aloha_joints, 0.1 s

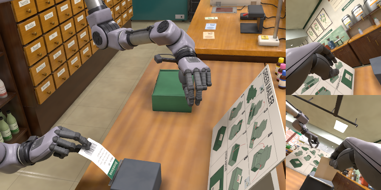R joints -5 15 79 138 -52 -117, 476 -142 994, 66 64 -38, 35 18 92, 0, tips 15 42 123, 21 52 126, 5 55 124, -12 42 57, -28 39 51. L joints 17 0 90 51 -51 -46, 633 124 1065, 43 -41 -81, -66 46 -59, 18, tips 15 -30 124, 22 -63 125, 5 -63 125, -11 -40 66, -27 -37 60. Torso joints 641. Base. Camera 1048 -477 1504, -62 61 -49, 73 68 -6
[0.301, 0.001, 1.571, 0.881, -0.898, -0.807, 0.19, 0.015, -0.030, 0.124, 0.022, -0.063, 0.125, 0.005, -0.063, 0.125, -0.011, -0.040, 0.066, -0.027, -0.037, 0.060, -0.083, 0.255, 1.386, 2.407, -0.901, -2.041, 0.00, 0.015, 0.042, 0.123, 0.021, 0.052, 0.126, 0.005, 0.055, 0.124, -0.012, 0.042, 0.057, -0.028, 0.039, 0.051, 0.641, 0.000, 0.000, 0.000]

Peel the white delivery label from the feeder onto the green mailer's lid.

[0.302, 0.001, 1.570, 0.880, -0.897, -0.807, 0.19, 0.015, -0.030, 0.124, 0.022, -0.064, 0.125, 0.005, -0.064, 0.125, -0.011, -0.040, 0.065, -0.027, -0.037, 0.059, -0.117, 0.266, 1.478, 2.424, -0.891, -2.020, 0.00, 0.017, 0.055, 0.118, 0.020, 0.041, 0.121, 0.005, 0.050, 0.122, -0.012, 0.042, 0.056, -0.027, 0.040, 0.051, 0.641, 0.000, 0.000, 0.000]
